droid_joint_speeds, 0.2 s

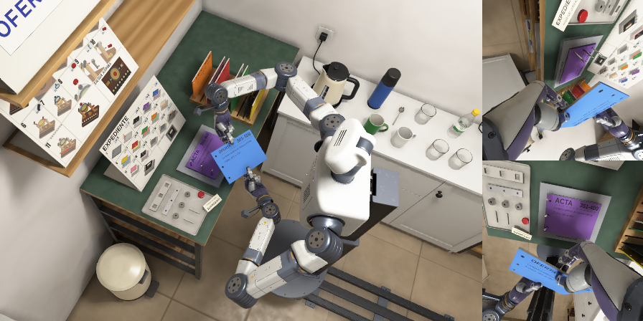R joints 70 53 -65 96 107 -102 87, 447 -196 230, -67 61 -42, 32 -28 -91, 9, tips 15 35 124, 23 59 125, 6 59 125, -10 41 62, -22 40 56. L joints 48 31 -103 129 -30 -47 -109, 353 -114 176, 43 -82 37, -27 27 92, 0, tips 15 -38 124, 25 -50 126, 6 -52 124, -10 -42 56, -22 -41 51. Torso joints 777. Camera 398 645 1703, -1 -46 -89, -98 -17 10

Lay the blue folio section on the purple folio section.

[0.09, 0.01, 0.04, -0.23, -0.01, -0.17, -0.24, 0.90, 0.003, -0.007, 0.000, 0.000, 0.000, 0.000, 0.000, 0.000, 0.000, 0.000, 0.000, 0.006, 0.007, -0.004, 0.008, 0.00, 0.00, 0.00, 0.00, 0.00, 0.00, 0.00, 1.00, 0.000, 0.000, 0.000, 0.000, 0.000, 0.000, 0.000, 0.000, 0.000, 0.000, 0.000, 0.000, 0.000, 0.000, 0.000, 0.000]
